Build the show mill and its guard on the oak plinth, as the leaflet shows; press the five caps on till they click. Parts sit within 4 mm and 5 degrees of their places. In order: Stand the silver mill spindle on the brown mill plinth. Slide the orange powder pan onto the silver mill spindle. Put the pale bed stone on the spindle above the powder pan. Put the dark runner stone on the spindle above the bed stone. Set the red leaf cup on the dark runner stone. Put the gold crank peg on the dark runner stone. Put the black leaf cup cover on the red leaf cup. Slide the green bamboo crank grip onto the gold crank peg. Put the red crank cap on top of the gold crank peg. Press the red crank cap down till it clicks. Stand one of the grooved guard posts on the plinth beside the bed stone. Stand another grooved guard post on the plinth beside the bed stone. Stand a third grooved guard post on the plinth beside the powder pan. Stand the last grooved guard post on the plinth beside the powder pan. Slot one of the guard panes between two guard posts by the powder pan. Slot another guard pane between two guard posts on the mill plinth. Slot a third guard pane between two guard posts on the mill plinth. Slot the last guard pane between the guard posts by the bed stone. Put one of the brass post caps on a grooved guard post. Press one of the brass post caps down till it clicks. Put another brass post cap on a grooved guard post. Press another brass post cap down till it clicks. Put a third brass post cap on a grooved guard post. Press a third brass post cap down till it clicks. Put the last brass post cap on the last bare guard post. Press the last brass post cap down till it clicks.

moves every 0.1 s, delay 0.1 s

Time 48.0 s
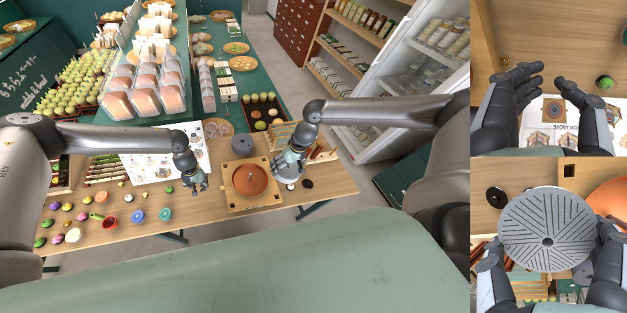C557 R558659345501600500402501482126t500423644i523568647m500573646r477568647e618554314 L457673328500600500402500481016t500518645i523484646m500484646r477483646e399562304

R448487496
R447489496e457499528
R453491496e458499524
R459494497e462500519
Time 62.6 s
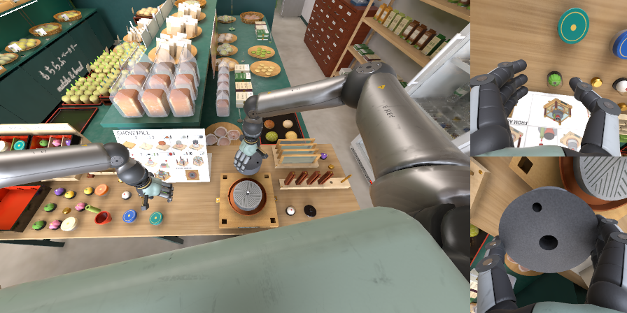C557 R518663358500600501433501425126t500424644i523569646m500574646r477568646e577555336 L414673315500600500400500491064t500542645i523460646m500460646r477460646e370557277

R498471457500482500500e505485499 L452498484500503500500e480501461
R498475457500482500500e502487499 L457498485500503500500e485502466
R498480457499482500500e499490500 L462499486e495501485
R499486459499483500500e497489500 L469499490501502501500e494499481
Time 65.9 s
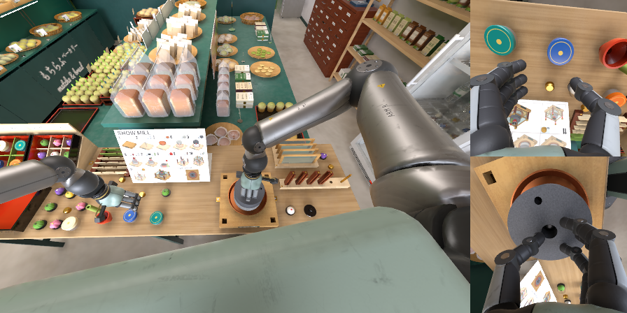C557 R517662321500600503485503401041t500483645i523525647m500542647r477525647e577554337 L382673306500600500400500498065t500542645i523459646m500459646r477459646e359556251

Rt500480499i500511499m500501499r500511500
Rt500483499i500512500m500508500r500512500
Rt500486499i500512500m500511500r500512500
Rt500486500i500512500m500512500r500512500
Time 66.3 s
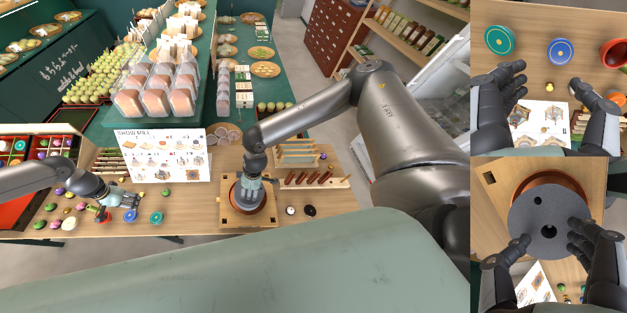C557 R517662321500600503485503401058t500462645i523537647m500537647r477537647e577554338 L382673306500600500400500498065t500542645i523459646m500459646r477459646e359556251

Rt500487500i500512500m500512500r500512500
Rt500487500i500512500m500512500r500512500
Rt500487500i500513500m500512500r500513500
Rt500487500i500512500m500512500r500512500
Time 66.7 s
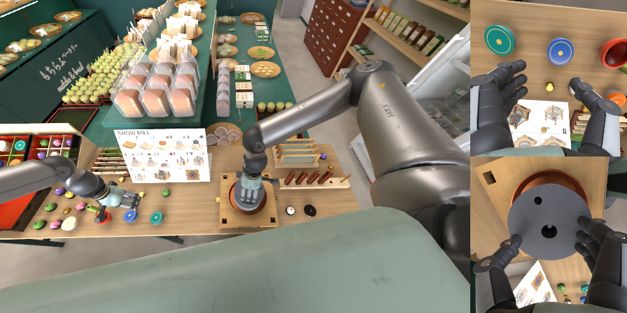C557 R517662321500600503485503401086t500448645i523551647m500551647r477551647e577554337 L382673306500600500400500498065t500542645i523459646m500459646r477459646e359556251

Rt500487500i500512500m500512500r500512500
Rt500487500i500512500m500512500r500512500
Rt500487500i500512500m500512500r500512500
Rt500488499i500512498m500512498r500512498
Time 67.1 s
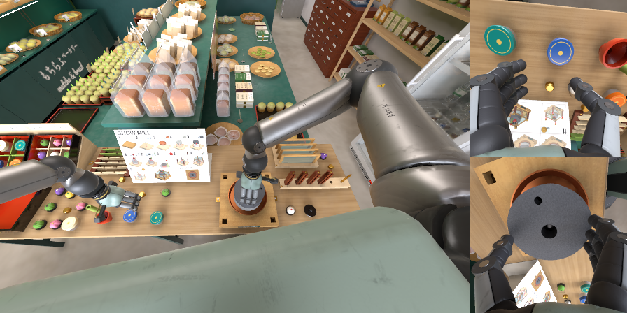C557 R517662321500600503485503401115t500434645i523566647m500566647r477566647e577554337 L382673306500600500400500498065t500542645i523459646m500459646r477459646e359556251

Rt500488497i500511497m500511497r500511497
Rt500487494i500511495m500511495r500511495
Rt500488493i500510494m500511494r500511494
hold
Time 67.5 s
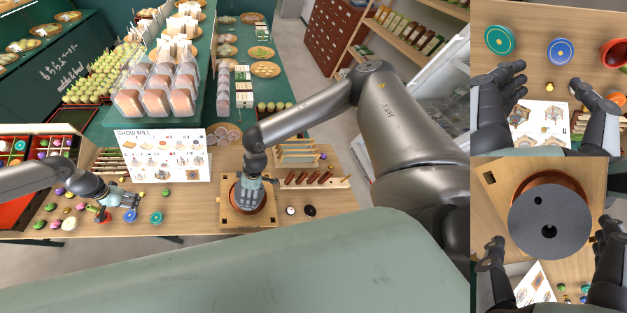C557 R517662321500600503485503401126t500420642i523580644m500579644r477580644e577554337 L382673306500600500400500498065t500542645i523459646m500459646r477459646e359556251

Rr500504497
hold
hold
Ri500501500
hold
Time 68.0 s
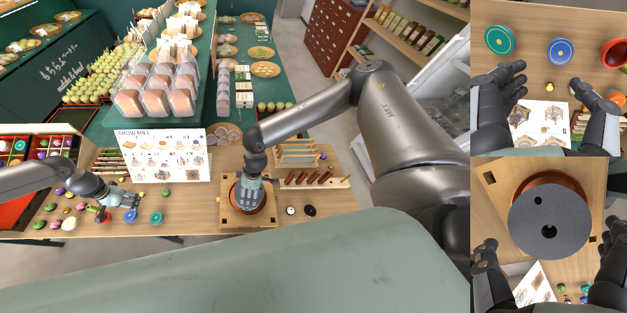C557 R517662321500600503485503401126t500413638i523585640m500586640r477585640e577554337 L382673306500600500400500498065t500542645i523459646m500459646r477459646e359556251

hold
R502508499498497500500t500499500i500500499m500500499r500501499
R502515498497494500500
R502516498498495500500
R502513499i500501500
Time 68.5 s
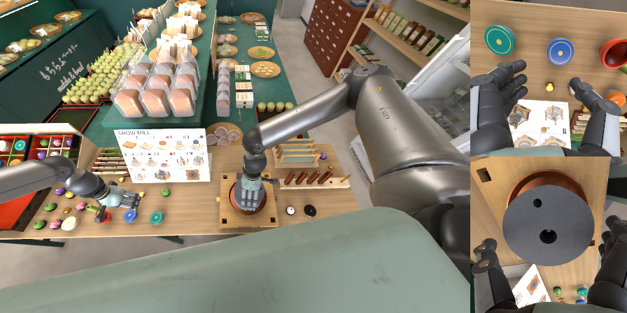C557 R517666321500600500490500401126t500412637i523585639m500585639r477586639e578556337 L382673306500600500400500498065t500542645i523459646m500459646r477459646e359556251

R501508499
hold
hold
R502499499t500504503i500497502r500500501
Rt500508505i500494504m500497503r500496503
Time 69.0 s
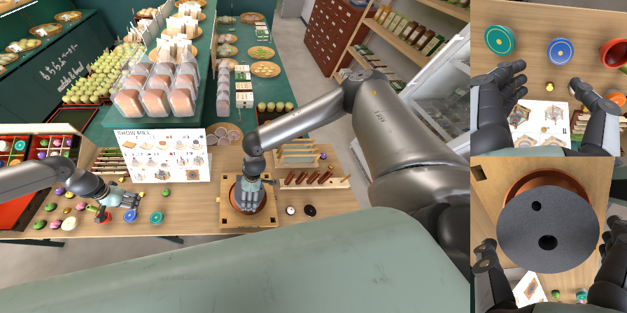C557 R517669321500600500491500400126t500412637i523586639m500586639r477586639e577559337 L382673306500600500400500498065t500542645i523459646m500459646r477459646e359556251

Rt500508505i500494504
Rt500509505i500494504r500494504
Ri500494503m500494503r500494503
Ri500493503m500493503r500495503
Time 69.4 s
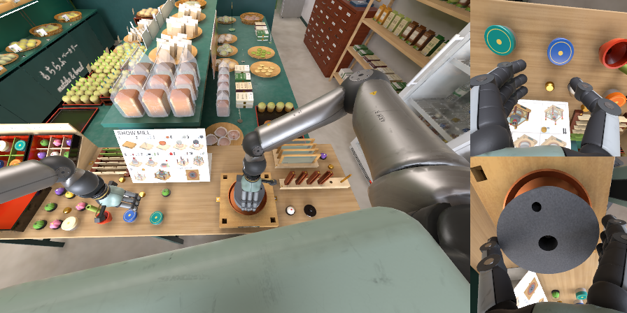C557 R517669321500600500491500400126t500419642i523581643m500583641r477583642e577558337 L382673306500600500400500498065t500542645i523459646m500459646r477459646e359556251

Rt500499499i500494503m500494504r500494503
hold
Ri500497501m500497502r500496502
Ri500494500m500500499r500496501
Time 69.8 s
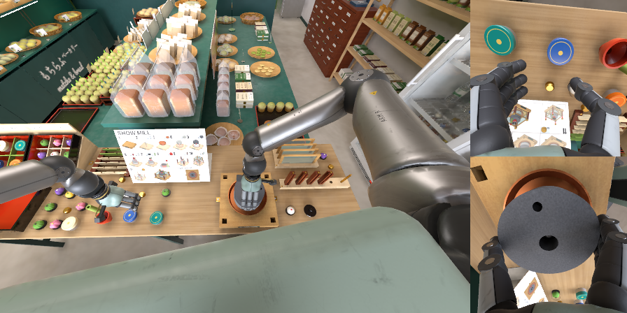C557 R517669321500600500491500400126t500420642i523574647m500578645r477576645e577558337 L382673306500600500400500498065t500542645i523459646m500459646r477459646e359556251

Ri500495500m500500499
Ri500495500r500495501
Ri500502500r500494501
Rm500502499r500494500
Rr500495500
Rt500521508i500488503m500493503r500491503
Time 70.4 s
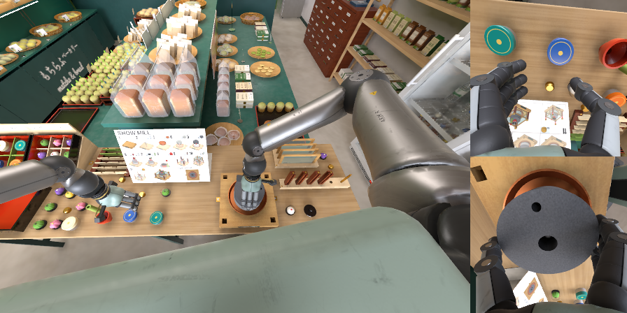C557 R517669321500600500491500400126t500419642i523572646m500578644r477569646e577559337 L382673306500600500400500498065t500542645i523459646m500459646r477459646e359556251

Rt500541510i500477504m500482506r500481505
Rt500557507i500469504m500473507r500471505
Rt500554506i500469504m500476506r500469504
Rt500556505i500466503m500473507r500466503
R501500498i500465503r500465503
hold
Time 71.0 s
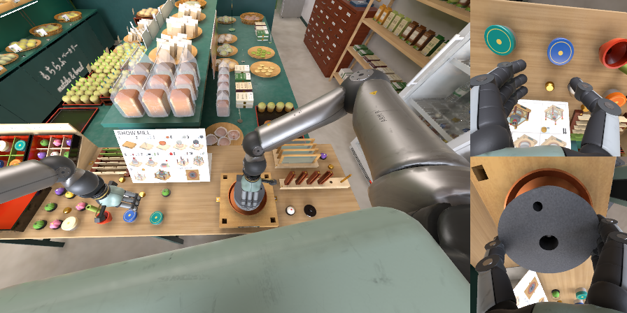C557 R517669321500600501491501400126t500425644i523569646m500574645r477568647e577558337 L382673306500600500400500498065t500542645i523459646m500459646r477459646e359556251

hold
R501496499499501500500
R501492499499502500500
R501490500500504500500
R501489500500504500500t500558504i500467503m500473507r500469503
hold
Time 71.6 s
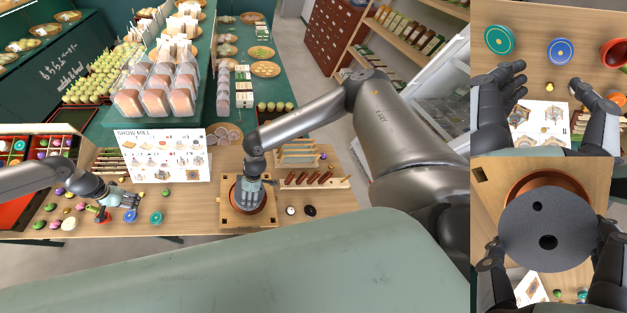C557 R517668320500600501488501401126t500424644i523569646m500574646r477568647e578558337 L382673306500600500400500498065t500542645i523459646m500459646r477459646e359556250

R501491499500501500500
hold
hold
R500494500
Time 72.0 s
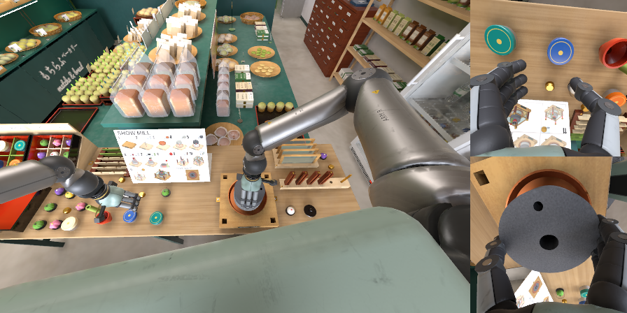C557 R517667321500600501486501401126t500425645i523570646m500575645r477569646e578558337 L382673306500600500400500498065t500542645i523459646m500459646r477459646e359556250

R499489500501501500500
R498490500
R498495500
R500499499
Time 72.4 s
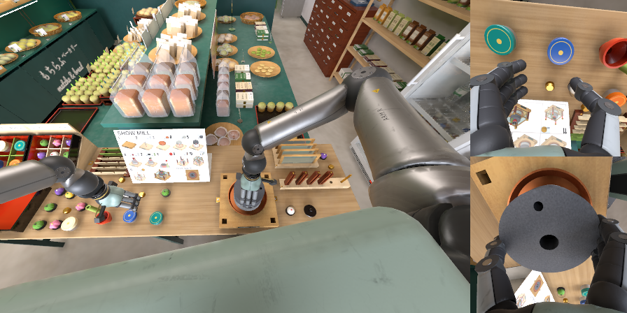C557 R516666321500600501485501401126t500425645i523570646m500575645r477569646e577557337 L382673306500600500400500498065t500542645i523459646m500459646r477459646e358556250

R501499499
R501497499
hold
hold
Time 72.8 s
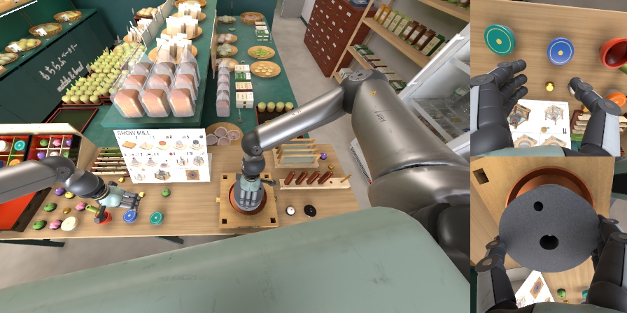C557 R516669321501600501485501401126t500425645i523570646m500575645r477569646e577559337 L382673306500600500400500498065t500542645i523459646m500459646r477459646e359556250

R501499499t500543506i500475504m500479506r500476504
Rt500514504i500492502m500493503r500492502
Rt500499500i500500501m500500501r500500501
R501498499499500500500i500501500r500501500
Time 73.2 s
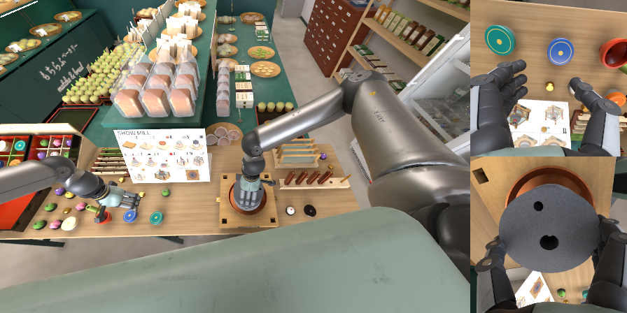C557 R516669322500600502485502401126t500425644i523571646m500576645r477570646e577559337 L382673306500600500400500498065t500542645i523459646m500459646r477459646e359556251

Rm500500501
Rt500500501i500500501m500499500r500501500
Rt500499500i500502500m500501499r500503500
Rt500495498i500508498m500504497r500509498
Rt500494496i500510496m500506495r500509497
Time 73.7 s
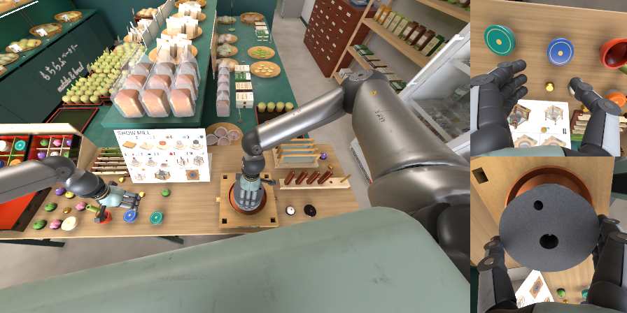C557 R516668322500600501485501401126t500421643i523574646m500579644r477573646e577559337 L382673306500600500400500498065t500542645i523459646m500459646r477459646e359556251

Ri500506497m500504497r500506497
Rt500498498m500501499
Ri500499500m500498502
R501498499t500501501 L499499498t500502500i500498500m500498500r500499500
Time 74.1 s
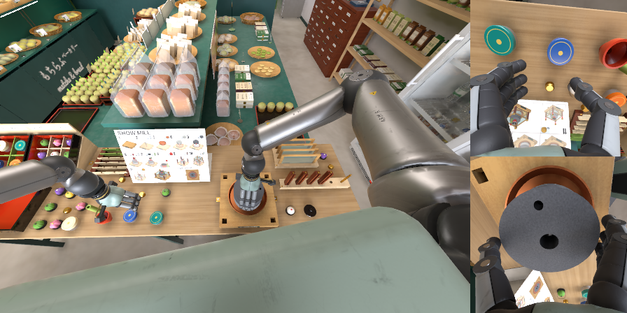C557 R516668322500600501485501401126t500417640i523581643m500583641r477581643e577559337 L382673306500600500400500498065t500542645i523459646m500459646r477459646e359556251

R501489499 L488502495t500503500i500497500m500497500r500497500
R501479499 L475505491t500503500m500497500
R501473499e501480500 L463507488
R501471498 L457508486
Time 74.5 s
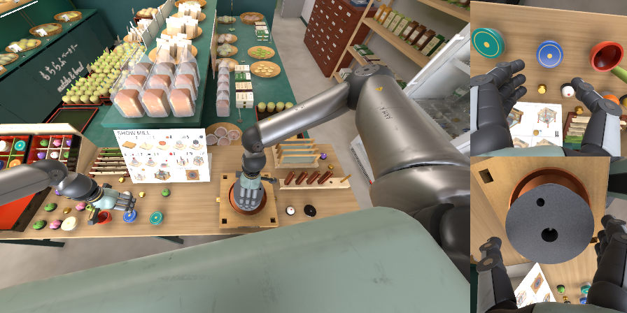C557 R516663321500600501485501401126t500417641i523581643m500581643r477581643e578556337 L374675304500600500400500498070t500544645i523457646m500457646r477457646e358557248

R501474499 L457507486
R501480499 L463506488
R502486500 L470505491
R502490500 L477504492
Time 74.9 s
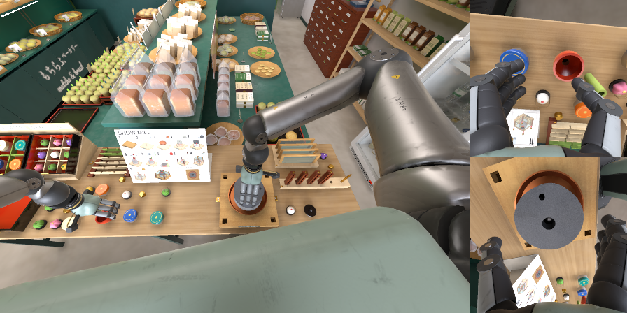C557 R516652322500600501485501401126t500418641i523581643m500581643r477581643e579548337 L357678299501600500400501498071t500545645i523457646m500457646r477457646e357557242

L484502494
R501498499 L490501496
L496500498
hold
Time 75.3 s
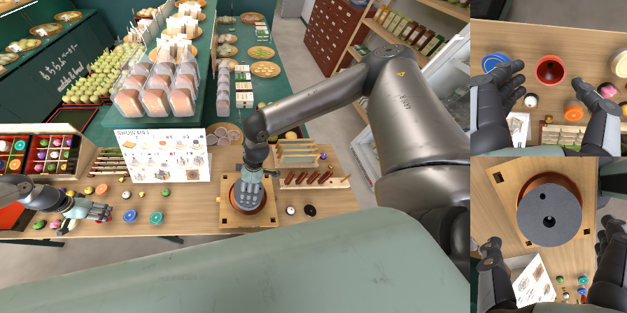C557 R516651322500600501485501401126t500418641i523581643m500581643r477581643e580546337 L350680297500600500400500498071t500545645i523457646m500457646r477457646e357558241

hold
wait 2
L501505500
L500512500
L500515500
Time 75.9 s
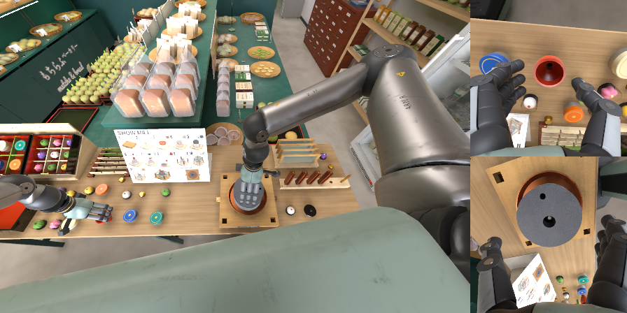C557 R516651322500600501485501401126t500418641i523581643m500581643r477581643e580546337 L350682297500600500400500498071t500545645i523457646m500457646r477457646e357558241

L501514500t500498500i500502500m500502500r500502500
L501512500t500494500i500505500m500505500r500505500
L501509498t500491500i500509500m500509500r500509500
L501504499t500489500i500511500m500511500r500511500
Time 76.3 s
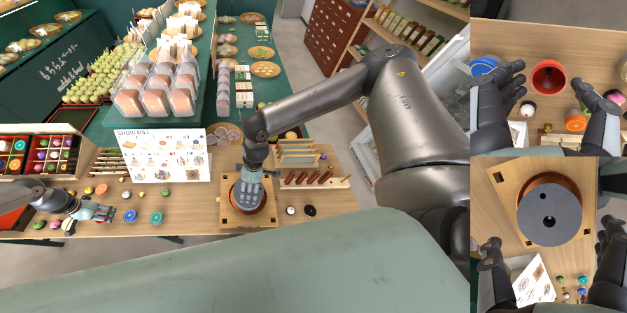C557 R516651322500600501485501401126t500418641i523581643m500581643r477581643e580546337 L349688297500600500400500498066t500543645i523459646m500459646r477459646e358561245

Lt500498500i500501500m500501500r500501500
L502499499t500494499i500503500m500503500r500503500
Lt500491499i500503500m500505500r500503500
Lt500489498i500505499m500506499r500505499
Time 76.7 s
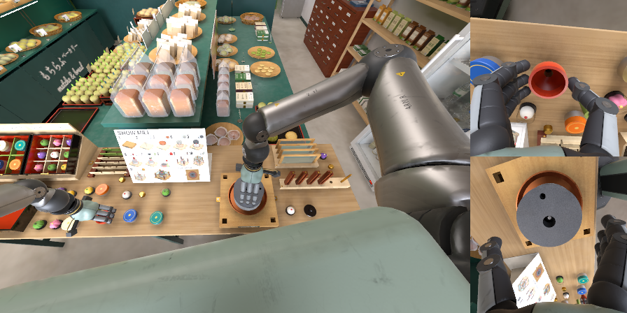C557 R516651322500600501485501401126t500418641i523581643m500581643r477581643e580546337 L350689297500600500400500498055t500537645i523465646m500464647r477465646e358562246

Lt500489498i500506499m500508499r500506499
Li500505499m500510498r500505499
Li500504500m500512499r500504500
Lt500491499m500514498r500504500
hold
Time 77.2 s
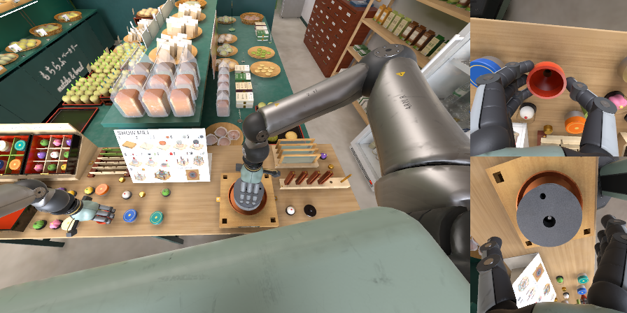C557 R516651322500600501485501401126t500418641i523581643m500581643r477581643e580546337 L350689297500600500400500498053t500533644i523471646m500463647r477470646e358562246

Lt500490498
R504500500 L501497499
R515501504500498500500 L502486500
R528503510500495500500 L507474501
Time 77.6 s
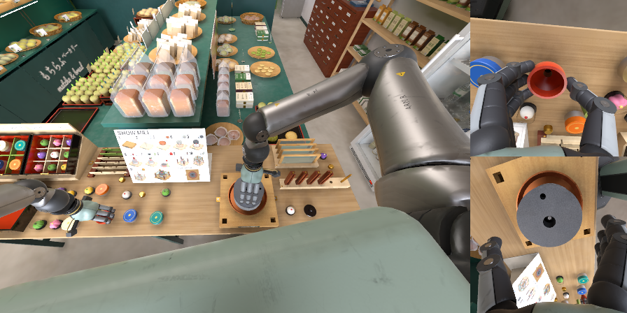C557 R517651322500600501485501401126t500418641i523581643m500581643r477581643e580546337 L350689297500600500400500498052t500534645i523471646m500464647r477471646e358562246

R540504515500492501500e539496486 L519468505
R548505518500490501500e547497480 L532468508
R548505519500490500500e543499479 L542474511
R543505516499492500500 L547480513
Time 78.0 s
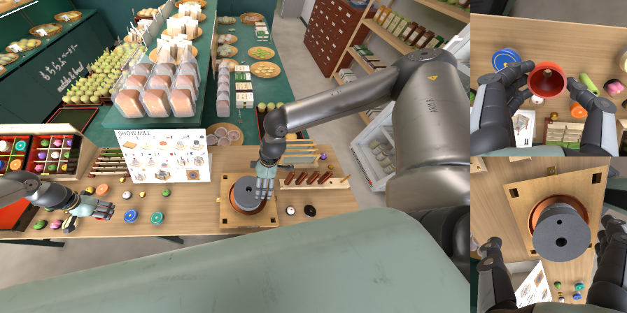C557 R532653328500600501496501400126t500418641i523581643m500581643r477581643e597546331 L357677299500600500400500498052t500533645i523471646m500464647r477471646e357558241

R530503512500494500500 L548484515
R519503507500496499500 L550486514
R509500503 L550487514
R503499500 L549488514
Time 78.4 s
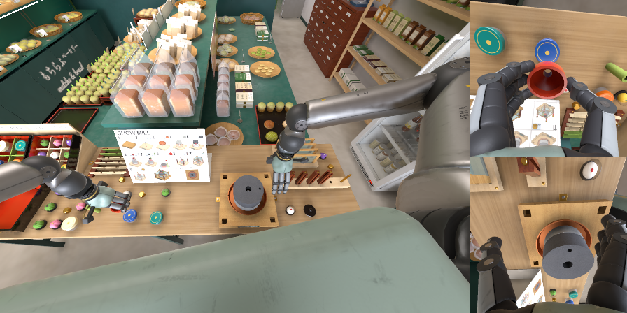C557 R546655334500600500506500400126t500418641i523581643m500581643r477581643e608546323 L378669306500600500400500498052t500533645i523471646m500464647r477471646e357557247

L551488513e510498535
L551489513e512497537
L551490514e515500539
L551490514e518501540
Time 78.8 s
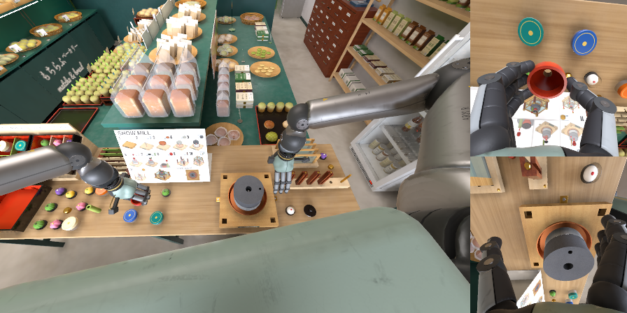C557 R547655334500600500506500400126t500418641i523581643m500581643r477581643e609546323 L400665312500600500400500498052t500533645i523471646m500464647r477471646e361556261

L551490514e522501542
L551490515e525501542
L550491514e528501541
L551491514500501500500e533500542
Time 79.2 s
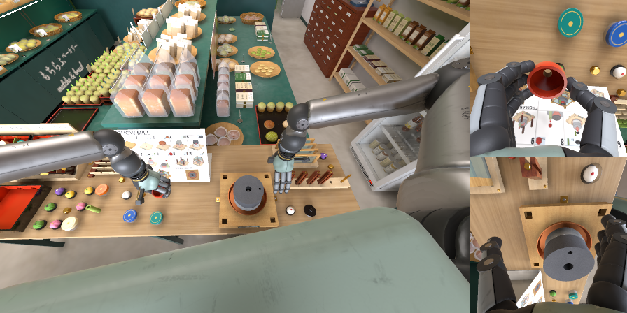C557 R547655334500600500506500400126t500418641i523581643m500581643r477581643e609546323 L422660319500600500400500498052t500533645i523471646m500464647r477471646e370556278

L550491513e534499539
L550491514
L546491513
L540492510e534495527
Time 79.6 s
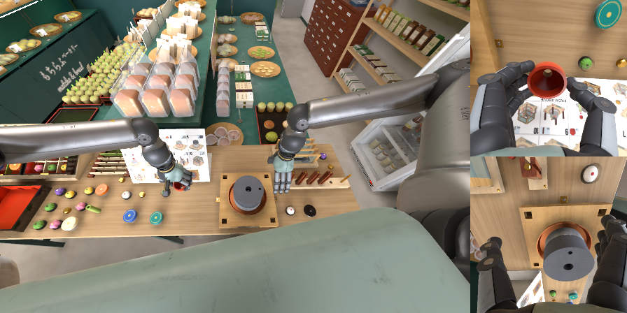C557 R547655334500600500506500400126t500418641i523581643m500581643r477581643e609546323 L444657325500600500400500498052t500533645i523471646m500464647r477471646e385556295

L529494507e528487521
L519496505e520490514
L509498502
hold
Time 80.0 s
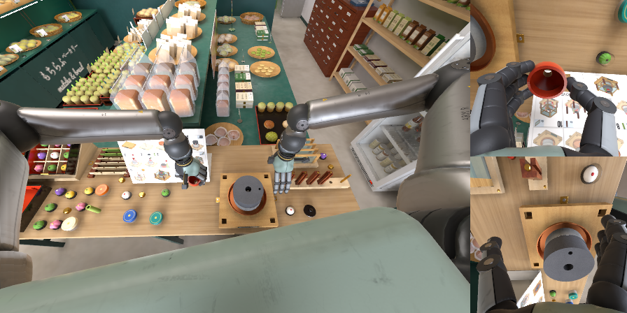C557 R546655334500600500506500400126t500418641i523581643m500581643r477581643e608546323 L458655329499600500400499498052t500533645i523471646m500464647r477471646e396553304

hold
hold
hold
R499500499 L499499499
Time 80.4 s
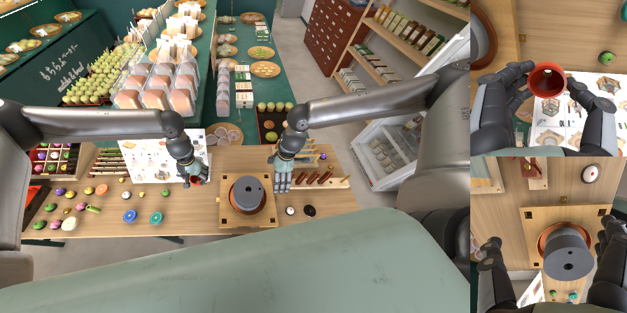C557 R547655334500600500506500400126t500418641i523581643m500581643r477581643e609546323 L458655329500600500400500498052t500533645i523471646m500464647r477471646e397553304

L498500499
R498499499
hold
hold
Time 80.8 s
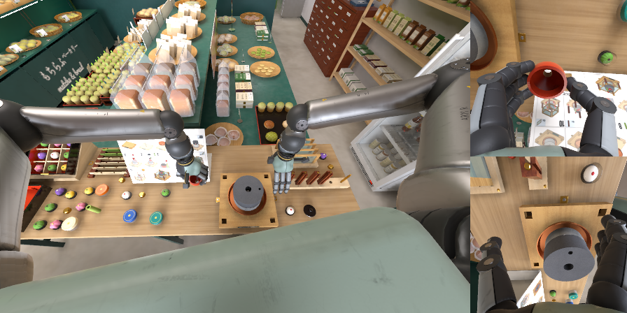C557 R546655334500600500506500400126t500418641i523581643m500581643r477581643e608546323 L458655329500600500400500498052t500533645i523471646m500464647r477471646e396553304

hold
B496500495
B485502481
B472504464
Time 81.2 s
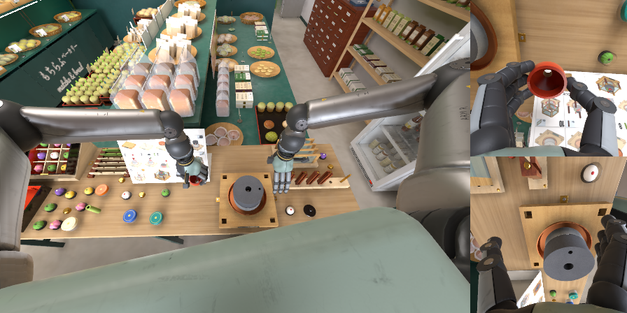C557 R546655334500600500506500400126t500418641i523581643m500581643r477581643e609546323 L458655329500600500400500498052t500533645i523471646m500464647r477471646e397553303

B462505452
B462505452
B469503462
B484501480
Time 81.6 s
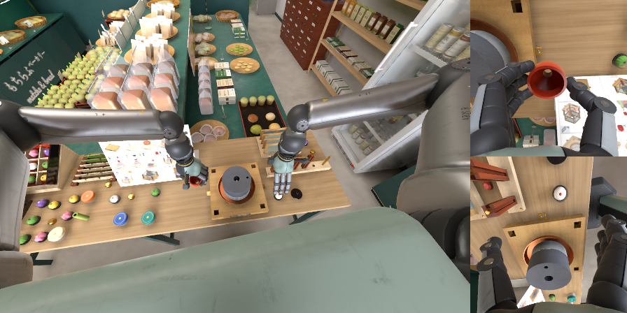C557 R546655333500600500506500400126t500418641i523581643m500581643r477581643e608546323 L458654329500600500400500498052t500533645i523471646m500464647r477471646e396553303

hold
hold
hold
hold
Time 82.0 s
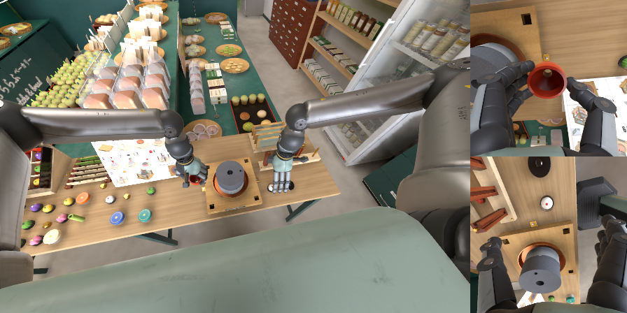C557 R546655335500600500506500400126t500418641i523581643m500581643r477581643e608546324 L457655330500600500400500498052t500533645i523471646m500464647r477471646e396553304

L503495491
hold
hold
hold
